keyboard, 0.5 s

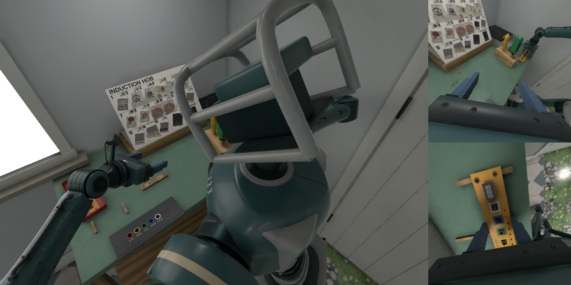R 222 727 815, -2 100 2, 63 2 -78, 49. L -211 464 444, 35 50 79, 92 0 -40, 86. Base. Camera 1488, -2 67 75, 100 3 0

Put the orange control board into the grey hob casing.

R> a17 r74 w23 x10
